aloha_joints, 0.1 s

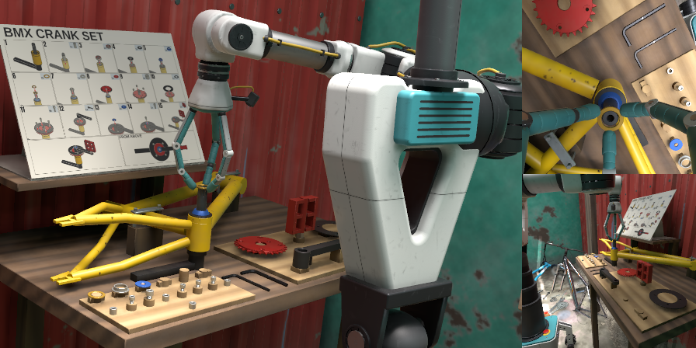R joints 96 30 -82 110 95 -98 -48, 551 -39 170, 0 0 -100, -62 78 0, 25, tips 0 -18 199, 17 10 199, -16 10 199. Torso joints 307. Base. Camera -675 800 531, 76 -61 -22, -60 -79 11
[1.681, 0.519, -1.437, 1.917, 1.650, -1.709, -0.841, 0.14, 0.000, -0.018, 0.199, 0.017, 0.010, 0.199, -0.016, 0.010, 0.199, 0.307, 0.000, 0.000, 0.000]

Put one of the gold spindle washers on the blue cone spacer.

[1.680, 0.526, -1.448, 1.926, 1.643, -1.690, -0.840, 0.06, 0.000, -0.014, 0.198, 0.010, 0.006, 0.197, -0.009, 0.006, 0.197, 0.307, 0.000, 0.000, 0.000]
